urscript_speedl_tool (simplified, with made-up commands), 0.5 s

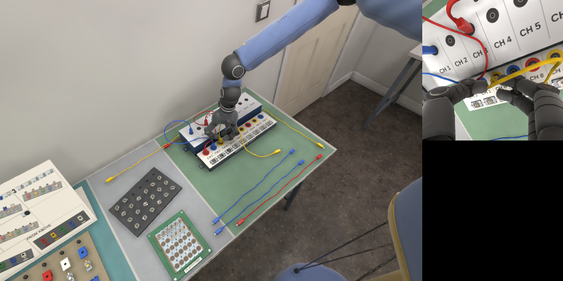R 8 845 675, -16 99 -3, 97 17 19, 14, tips 0 -19 158, 15 18 160, -15 18 160. Base. Camera 921, -3 79 62, 100 4 0

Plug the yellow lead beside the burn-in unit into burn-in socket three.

speedl(in_tool([0.002, -0.005, 0.003, 0.00, 0.00, 0.00]), a=5)
rq_move(255)
set_thumb([0.000, 0.005, 0.000])
set_index([0.000, -0.009, 0.000])
set_middle([0.000, -0.011, 0.000])
set_base([0.000, 0.000, 0.000])
